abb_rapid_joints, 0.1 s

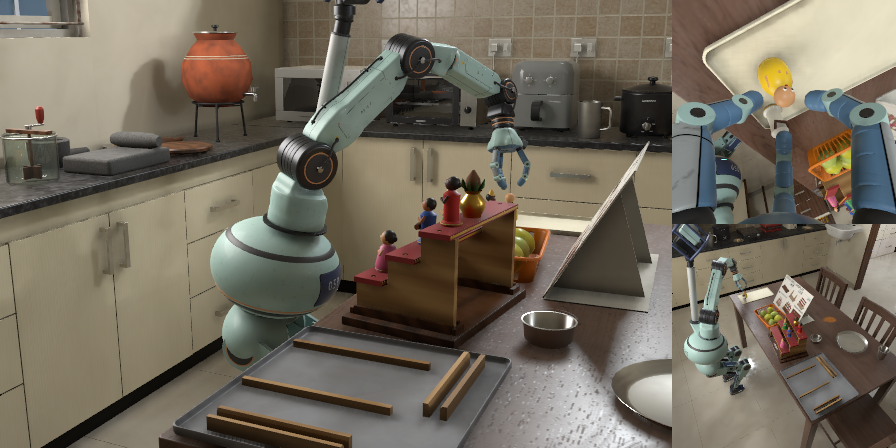R joints -52 34 74 -30 76 120, 411 377 854, 18 -32 -93, 50 -78 36, 46, tips 0 -31 147, 27 15 147, -27 16 147. Torso joints 106. Base. Camera 709 -1805 1261, -34 91 -24, 94 34 -1
MoveAbsJ [-51.8,33.8,73.8,-30.4,75.7,120.1], vmax, fine, tool0;
g_MoveTo 45.6;
Set_thumb [0.0,-30.6,146.8];
Set_index [26.7,15.3,146.6];
Set_middle [-26.8,15.5,146.6];
Set_torso [105.7];
Set_base [0.0,0.0,0.0];

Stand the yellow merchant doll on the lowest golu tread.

MoveAbsJ [-50.6,34.4,76.1,-30.9,72.7,120.6], vmax, fine, tool0;
g_MoveTo 37.4;
Set_thumb [0.0,-25.7,146.8];
Set_index [22.7,13.3,146.6];
Set_middle [-22.8,12.5,146.6];
Set_base [0.0,-0.2,0.0];
